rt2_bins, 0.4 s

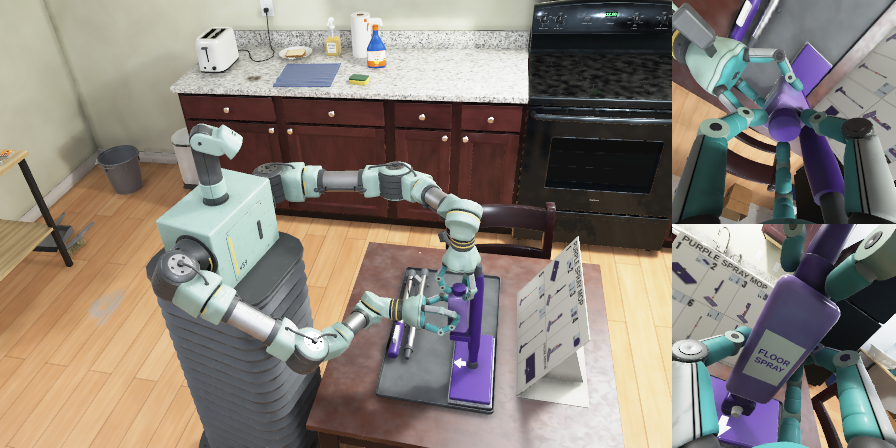R 634 164 998, 97 24 2, 24 -97 1, 38, tips 0 -46 145, 8 17 139, -2 17 138. L 632 176 1084, 0 0 -100, 16 99 0, 42, tips 0 30 146, 25 -15 146, -24 -15 146. Base. Camera 941 -944 2166, -41 69 -59, 89 46 -8

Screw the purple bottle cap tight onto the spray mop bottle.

0 128 128 128 128 128 128 213 128 128 128 128 128 128 128 128 128 125 131 128 128 129 157 177 128 128 128 128 128 128 127 128 129 128 128 128
